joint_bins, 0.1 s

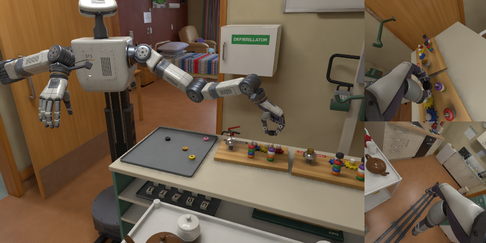R joints 88 13 -76 86 -128 90 -112, 624 21 298, 0 0 -100, 100 0 0, 96, tips 15 -12 123, 21 106 124, 4 106 125, -13 107 122, -28 104 102. L joints 29 54 22 58 9 -79 36, 441 814 160, 0 0 -100, -20 -98 0, 20, tips 15 -28 124, 24 -63 126, 5 -64 125, -10 -43 56, -22 -42 51. Torso joints 764. Base. Camera 1474 485 640, -92 -5 -39, -4 100 -2

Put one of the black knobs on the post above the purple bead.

128 128 128 128 128 128 128 255 128 128 128 128 128 128 128 128 128 128 128 128 128 128 128 129 126 127 125 124 129 135 14 128 128 128 128 128 128 128 128 128 128 128 128 128 128 128 128 128 128 128
